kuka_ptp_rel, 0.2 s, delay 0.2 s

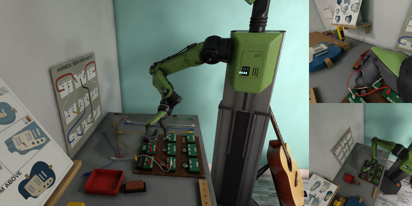R joints -35 64 137 -52 116, 401 -291 946, 44 41 -80, 73 -68 5, 10, tips 17 29 107, 18 65 108, 6 43 74, -10 40 66. Torso joints 743. Base. Camera 1025 8 1412, -82 -42 -38, -45 90 -2

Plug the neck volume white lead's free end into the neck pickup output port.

PTP_REL {A1 -0.05, A2 2.42, A3 -0.65, A4 -0.89, A5 -3.58}
GRIP(10.5)
